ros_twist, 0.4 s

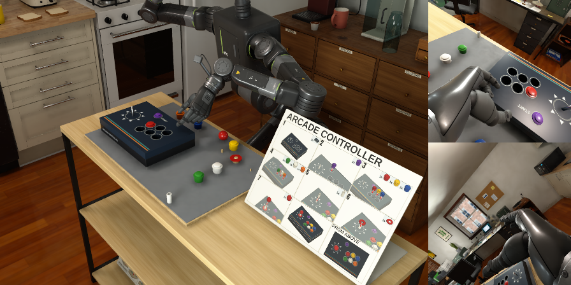R 395 -114 469, 34 94 -3, 93 -33 16, 96, tips 15 -12 123, 21 106 124, 4 106 125, -13 107 122, -28 104 102. L 476 319 101, 56 -46 -69, -49 -86 17, 34, tips 15 -13 124, 14 -82 126, 6 -44 74, -10 -40 66, -22 -40 59. Camera 1040 1644 909, -39 -75 -54, -89 46 0

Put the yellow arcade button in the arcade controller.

right_twist: {linear: {x: -0.001, y: -0.002, z: 0.000}, angular: {x: 0.00, y: 0.00, z: 0.00}}
right_gripper: {position: 0.096}
right_thumb: {thumb_x: 0.000, thumb_y: 0.000, thumb_z: 0.000}
right_index: {index_x: 0.000, index_y: 0.000, index_z: 0.000}
right_middle: {middle_x: 0.000, middle_y: 0.000, middle_z: 0.000}
right_ring: {ring_x: 0.000, ring_y: 0.000, ring_z: 0.000}
right_little: {little_x: 0.000, little_y: 0.000, little_z: 0.000}
left_twist: {linear: {x: -0.153, y: 0.134, z: -0.011}, angular: {x: 0.16, y: -0.12, z: -0.31}}
left_gripper: {position: 0.034}
left_thumb: {thumb_x: 0.000, thumb_y: 0.000, thumb_z: 0.000}
left_index: {index_x: 0.002, index_y: 0.001, index_z: -0.001}
left_middle: {middle_x: 0.000, middle_y: 0.000, middle_z: 0.000}
left_ring: {ring_x: 0.000, ring_y: 0.000, ring_z: 0.000}
left_little: {little_x: 0.000, little_y: 0.000, little_z: 0.000}
